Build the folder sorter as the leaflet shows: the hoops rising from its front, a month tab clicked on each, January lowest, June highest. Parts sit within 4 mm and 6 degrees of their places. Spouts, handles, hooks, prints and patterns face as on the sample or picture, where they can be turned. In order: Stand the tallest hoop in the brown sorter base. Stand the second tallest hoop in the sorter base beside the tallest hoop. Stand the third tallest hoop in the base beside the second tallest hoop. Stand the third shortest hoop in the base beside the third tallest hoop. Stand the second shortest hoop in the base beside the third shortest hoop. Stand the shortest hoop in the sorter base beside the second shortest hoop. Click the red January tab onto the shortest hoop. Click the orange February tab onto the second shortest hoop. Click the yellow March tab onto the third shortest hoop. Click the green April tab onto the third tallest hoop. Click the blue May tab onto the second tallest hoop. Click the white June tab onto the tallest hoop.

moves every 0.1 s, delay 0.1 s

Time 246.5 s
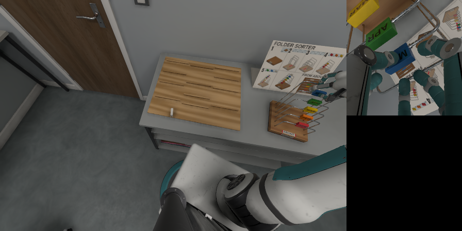C565 R675630341511592538529460587031t500473647i541487647m513518647r487518647l459487647e593535259

R500498498
R499496497
R498492497
R495487496500499500500
R490485496500498500500
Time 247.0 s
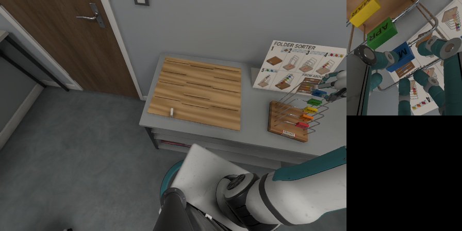C565 R674627340511592538529460587031t500473647i541487647m513518647r487518647l459487647e591534258

R478489496499496501500
R464495497498493501500
R451503498497489501500
R441510498497487501500
